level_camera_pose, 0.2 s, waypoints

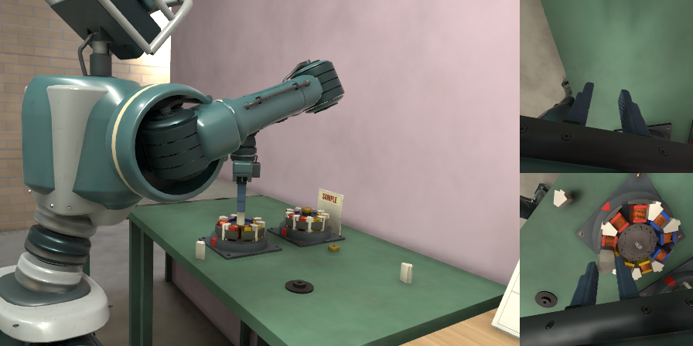R -35 259 1071, 1 100 1, -4 -1 100, 24. L -249 255 1325, 1 100 0, 99 -1 16, 35. Base. Camera 1206, 1 16 99, 100 -5 0
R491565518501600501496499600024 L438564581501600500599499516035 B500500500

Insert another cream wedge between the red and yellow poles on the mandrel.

R491565518501600501496499600000
